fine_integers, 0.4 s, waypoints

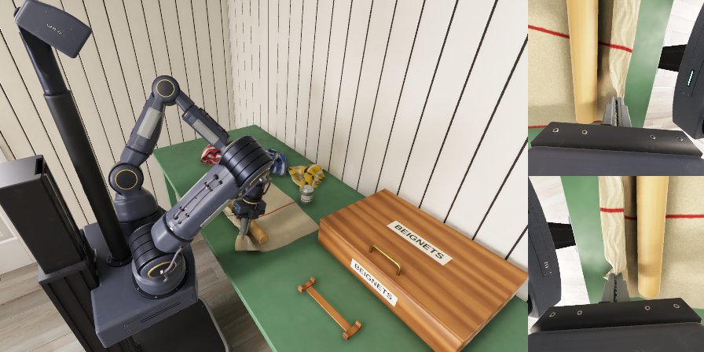R 369 -94 63, -26 0 -97, 97 0 -26, 2. L 373 104 63, -26 0 -97, -97 0 26, 2. Base. Camera 31 -784 794, 44 71 -55, 85 -53 -1
36880,-9429,6254,-20813,-20776,2705,177,37309,10427,6305,20852,-20780,-2705,226,0,0,0

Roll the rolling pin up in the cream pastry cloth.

37495,-9576,6654,-20809,-20771,2721,0,37754,10386,6705,20746,-20666,-2920,0,-57,0,-1
